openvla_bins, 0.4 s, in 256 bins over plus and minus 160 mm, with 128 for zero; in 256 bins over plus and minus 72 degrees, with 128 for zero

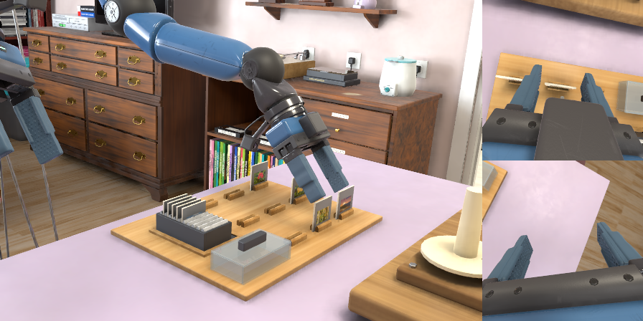R -229 -13 583, 45 89 -7, -14 -1 -99, 94. L 137 43 882, 46 87 -17, -65 20 -73, 59. Camera 378, 4 -95 -30

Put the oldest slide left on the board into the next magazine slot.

128 128 128 128 128 128 255 127 137 130 128 128 128 126
